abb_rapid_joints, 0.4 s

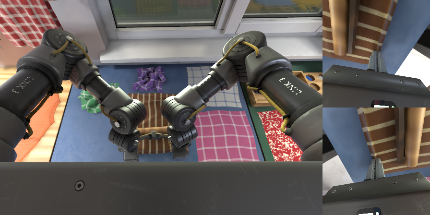R joints 75 -1 -124 119 -67 -29 115, 277 -64 796, 0 0 -100, 100 6 0, 2. L joints 76 4 -128 126 -64 -34 125, 265 110 797, 0 -1 -100, -99 -10 0, 2. Torso joints 797. Base. Head 0 62. Camera 115 0 1474, 47 0 -88, 0 -100 0
T_ROB_R: MoveAbsJ [74.5,-1.3,-123.8,118.9,-66.9,-29.3,115.1], vmax, fine, tool0;
T_ROB_R: g_MoveTo 2.0;
T_ROB_L: MoveAbsJ [75.5,3.5,-128.4,125.6,-64.2,-34.1,124.8], vmax, fine, tool0;
T_ROB_L: g_MoveTo 2.0;
Set_torso [797.1];
Set_base [0.0,0.0,0.0];
Set_head [-0.1,61.9];

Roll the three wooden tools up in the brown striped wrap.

T_ROB_R: MoveAbsJ [77.3,1.9,-120.8,121.2,-65.8,-25.1,113.3], vmax, fine, tool0;
T_ROB_R: g_MoveTo 3.9;
T_ROB_L: MoveAbsJ [78.9,7.3,-125.4,127.0,-62.2,-28.8,118.0], vmax, fine, tool0;
T_ROB_L: g_MoveTo 3.9;
Set_head [-0.2,62.0];
